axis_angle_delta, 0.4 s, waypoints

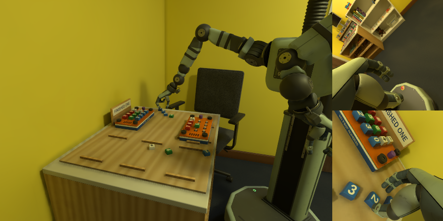R 410 -586 49, -1 0 -100, 83 -56 0, 33, tips 13 16 104, 20 61 105, 5 62 105, -8 34 55. L 358 238 151, 1 0 -100, 86 -50 1, 35, tips 12 -15 104, 20 -63 105, 6 -63 105, -9 -34 56. Base. Camera 948 436 433, -45 -83 -33, -88 48 0

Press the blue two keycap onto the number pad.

right position: -0.2 0.0 -2.4; thumb: 0.0 0.0 0.0; index: 0.0 0.0 0.1; middle: 0.0 0.0 0.0; ring: 0.0 0.0 0.0
left position: 0.0 0.0 0.0; rotation: 0.50 0.87 -0.06 0.4; gripper: 3.5; thumb: -0.1 0.0 0.0; index: 0.0 0.0 0.0; middle: 0.0 0.0 0.0; ring: 0.0 0.0 0.0
base: 0.0 0.0 0.0
